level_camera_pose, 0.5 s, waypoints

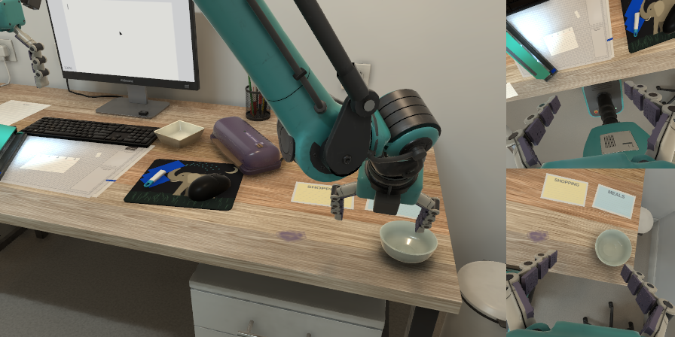R 206 418 572, 14 87 47, 96 0 -28, 116. L -472 257 814, 0 100 0, 96 0 -28, 116. Camera 520, 0 49 87, 100 1 0
R552604393514587547596500472116 L382564454500600500596500472116

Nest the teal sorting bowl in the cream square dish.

R564607399514587547596500472116
